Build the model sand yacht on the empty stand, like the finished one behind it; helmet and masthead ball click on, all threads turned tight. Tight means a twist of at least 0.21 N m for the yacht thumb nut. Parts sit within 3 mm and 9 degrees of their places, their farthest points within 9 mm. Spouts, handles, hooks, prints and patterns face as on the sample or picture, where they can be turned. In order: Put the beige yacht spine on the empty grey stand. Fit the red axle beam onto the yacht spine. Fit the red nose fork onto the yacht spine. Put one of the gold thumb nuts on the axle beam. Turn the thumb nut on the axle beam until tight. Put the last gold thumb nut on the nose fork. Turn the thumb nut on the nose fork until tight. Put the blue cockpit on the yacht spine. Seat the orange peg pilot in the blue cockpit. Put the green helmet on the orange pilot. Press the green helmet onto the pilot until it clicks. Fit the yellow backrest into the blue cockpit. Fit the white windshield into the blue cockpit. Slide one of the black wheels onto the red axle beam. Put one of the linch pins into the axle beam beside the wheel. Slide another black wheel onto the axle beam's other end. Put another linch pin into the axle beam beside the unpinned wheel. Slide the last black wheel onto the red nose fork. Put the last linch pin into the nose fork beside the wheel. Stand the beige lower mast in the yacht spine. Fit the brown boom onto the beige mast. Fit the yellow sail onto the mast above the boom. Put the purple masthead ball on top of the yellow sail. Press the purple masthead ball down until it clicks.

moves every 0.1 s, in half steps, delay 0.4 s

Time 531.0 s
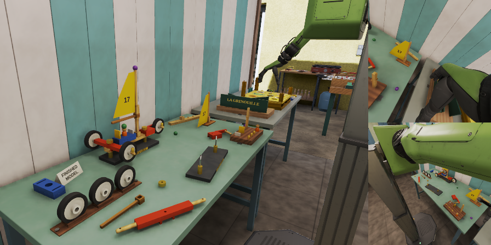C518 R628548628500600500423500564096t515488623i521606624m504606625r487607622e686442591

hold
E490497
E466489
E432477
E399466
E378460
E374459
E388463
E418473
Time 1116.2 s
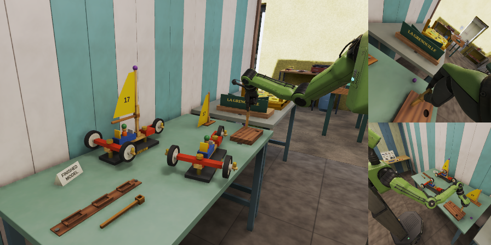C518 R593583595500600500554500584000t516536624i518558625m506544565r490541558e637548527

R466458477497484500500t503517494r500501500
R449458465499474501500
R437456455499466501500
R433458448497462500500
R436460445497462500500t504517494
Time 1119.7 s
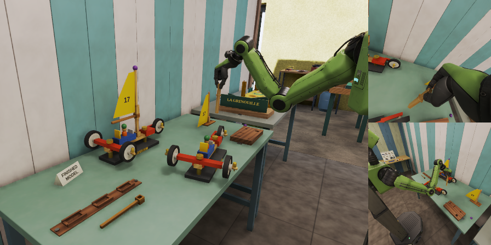C518 R541543542495600507449492586000t518537623i518558625m506545563r490543556e605551510

R491508474502488499500
R484514459500482497500
R479520446498478497500
R475524431498472497500
R475524424499468498500
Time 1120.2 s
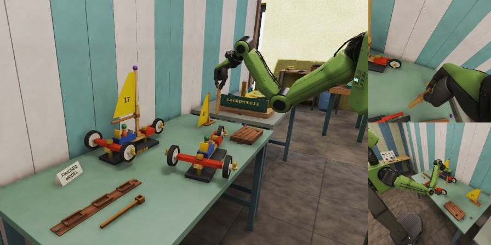C518 R541543540495600507447492585000t518537623i518558625m506545563r490543556e605551510

R477526420499466498500
R477528417499466498500
R480528417499466498500
R483532418499468498500
R487534427498472501500
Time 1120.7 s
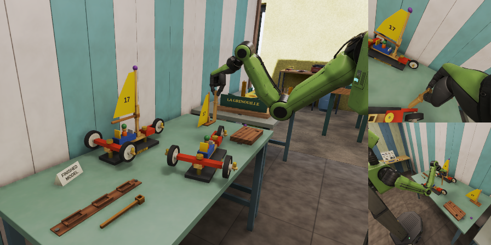C518 R535549524496600505428493570000t518537623i518558625m506545563r490543556e602557500

R491536442498476501500
R495532464500484500500
R498528481
R500518493498498501500
hold
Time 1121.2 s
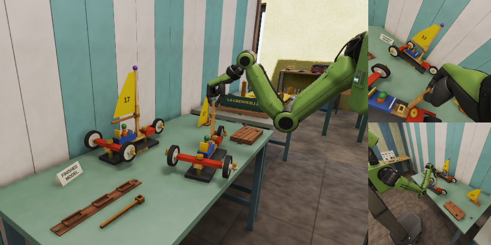C518 R531557504496600504412494547000t518537623i518558625m506545563r490543556e601565485

R500500497
hold
R500500500t502516494
hold
hold
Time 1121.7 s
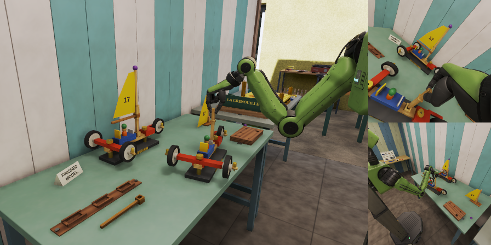C518 R531562500495600503409494542000t518537623i518558625m506545563r490543556e604569480

R501500502
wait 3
R499502498502498499500
R499506496504492499500
R501510494506490501500
R500510497
R499510498
R500510500
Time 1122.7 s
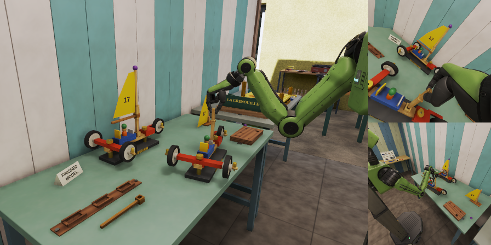C518 R531563501495600504409494542000t518537623i518558625m506545563r490543556e604569480

R502510499
R500510500
R500510500
R500512500
R500514500
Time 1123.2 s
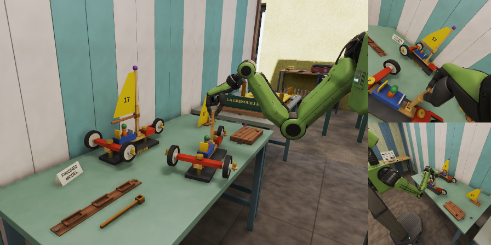C518 R531565500495600506408493537000t518537623i518558625m506545563r490543556e606570478

R500516500i502481492
R500516500
R501516502
R501518502
R501520502
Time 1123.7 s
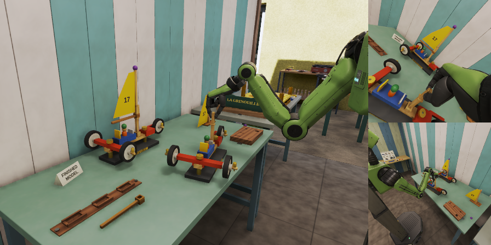C518 R531567500494600506408493537000t518537623i518558625m506545563r490543556e607571478

R500520500
hold
hold
hold
R501512502499502498500
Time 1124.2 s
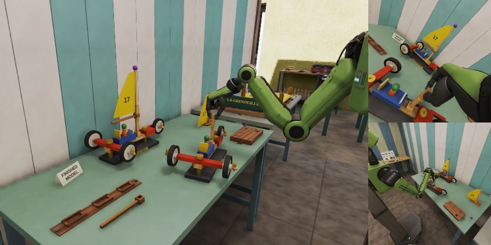C518 R531569500494600506408492538000t518537623i521558625m506545563r490543556e609572478

R504512505497506500500i499480491
R502514506497506500500
R501514504
R501514502
R502514499500500500500t503516494
R500516500
